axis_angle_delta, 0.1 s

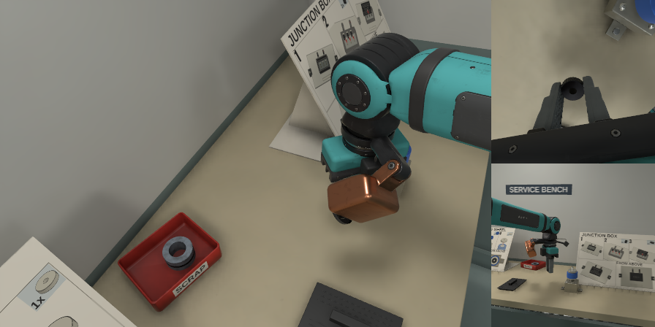R 462 -257 81, 0 0 -100, -88 -47 0, 26. Camera 470 150 566, 28 -65 -71, -95 -29 -11

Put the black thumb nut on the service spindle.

position: -1.5 -3.2 5.0; rotation: 0.01 0.03 -1.00 2.0; gripper: 1.6
